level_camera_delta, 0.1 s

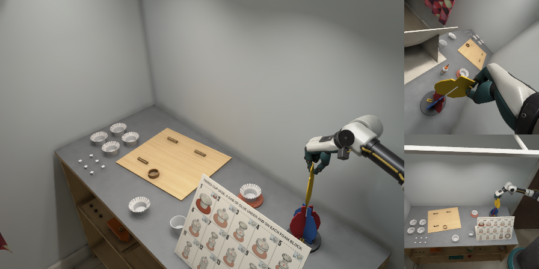R 294 824 947, -8 100 6, -81 -10 57, 0, tips 15 38 124, 18 51 125, 6 44 69, -9 40 62, -20 38 55. Base. Camera 1117, -3 58 81, 100 6 0

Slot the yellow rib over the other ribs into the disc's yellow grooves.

R501506501499502501500t501509497i501490497m500500500r500500500l501500500 B500500500
